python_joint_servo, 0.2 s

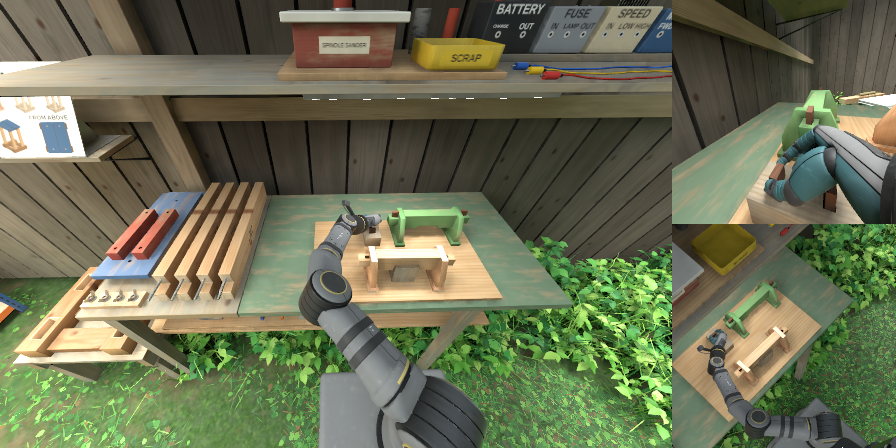R joints 132 -79 115 71 6 28 136, 701 1 84, 76 -4 -65, 0 -100 7, 10, tips 13 23 104, 13 54 105, 5 37 60. Torso joints 522. Base. Camera 23 157 699, 73 -2 -69, -3 -100 0
arm.servo_j([2.305, -1.379, 2.002, 1.239, 0.106, 0.487, 2.375])
arm.gripper.move(0.010)
arm.move_thumb(0.013, 0.023, 0.104)
arm.move_index(0.013, 0.054, 0.105)
arm.move_middle(0.005, 0.037, 0.060)
torso.move(0.522)
base.move(0.000, 0.000, 0.000)

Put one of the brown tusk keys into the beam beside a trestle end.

arm.servo_j([2.303, -1.340, 2.006, 1.249, 0.082, 0.496, 2.363])
arm.gripper.move(0.000)
arm.move_thumb(0.014, 0.032, 0.102)
arm.move_index(0.015, 0.044, 0.102)
arm.move_middle(0.005, 0.037, 0.057)
